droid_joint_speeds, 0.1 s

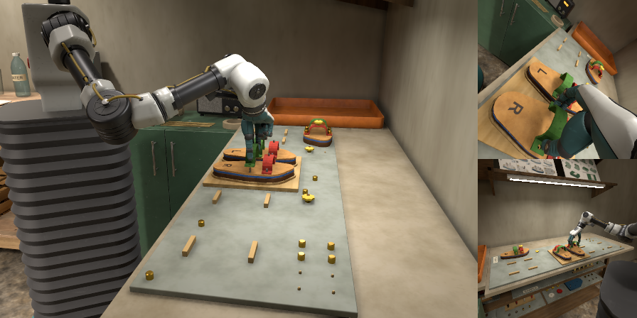R joints 20 55 95 85 -87 -51, 457 -421 98, 2 -3 -100, 50 86 -1, 60, tips 16 8 124, 23 83 125, 7 83 126, -10 43 56, -22 42 51. Torso joints 349. Base. Camera 85 -1373 429, 31 89 -33, 94 -33 -1

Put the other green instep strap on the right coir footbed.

[-0.04, -0.05, -0.04, -0.05, 0.03, -0.06, 0.53, 0.000, 0.000, 0.000, 0.000, 0.000, 0.000, 0.000, 0.000, 0.000, 0.000, 0.000, 0.000, 0.000, 0.000, 0.000, 0.000, 0.000, 0.000, 0.00]
